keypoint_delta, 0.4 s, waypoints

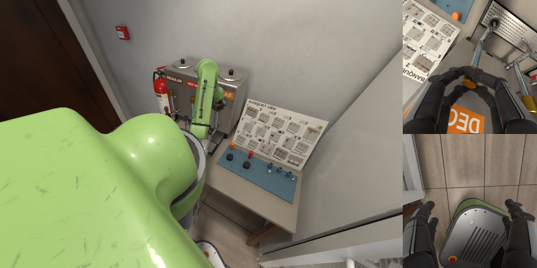R 287 1064 -182, 5 99 -14, -52 -9 -85, 126, tips 18 -74 147, 18 74 147, -18 74 147, -18 -74 147. L 86 450 648, 25 89 37, -97 23 10, 0, tips 21 -3 140, 18 -9 146, -18 -3 146, -18 7 145. Base. Head 58 46. Camera 1500, 0 72 70, 100 0 0

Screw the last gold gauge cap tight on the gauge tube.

R500500499500500501500500501t500500500i500500500m500500500r500500500 L500500496504491518489508491t498498500i500519492m500516491r500484492 B500500500
